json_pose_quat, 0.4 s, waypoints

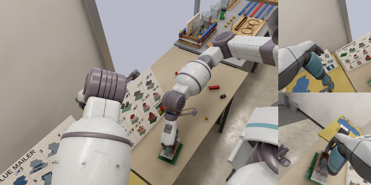R 387 116 91, -5 -4 -100, -18 98 -3, 14, tips 24 34 134, 26 80 135, 9 56 78. L 521 328 506, 0 0 -100, -100 0 0, 119, tips 22 14 152, 30 -130 154, 6 -130 154. Base. Camera 110 517 1052, 50 -46 -74, -76 -64 -12
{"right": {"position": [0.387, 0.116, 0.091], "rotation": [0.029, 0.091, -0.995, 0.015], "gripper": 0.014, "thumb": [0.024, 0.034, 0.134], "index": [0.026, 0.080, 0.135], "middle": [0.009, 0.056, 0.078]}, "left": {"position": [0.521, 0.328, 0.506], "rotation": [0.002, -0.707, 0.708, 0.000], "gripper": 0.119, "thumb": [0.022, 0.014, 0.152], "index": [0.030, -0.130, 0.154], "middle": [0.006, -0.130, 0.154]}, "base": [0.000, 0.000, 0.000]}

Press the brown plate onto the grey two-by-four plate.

{"right": {"position": [0.388, 0.117, 0.087], "rotation": [0.032, 0.091, -0.995, 0.016], "gripper": 0.000, "thumb": [0.024, 0.036, 0.133], "index": [0.027, 0.075, 0.133]}, "left": {"position": [0.520, 0.328, 0.506]}}
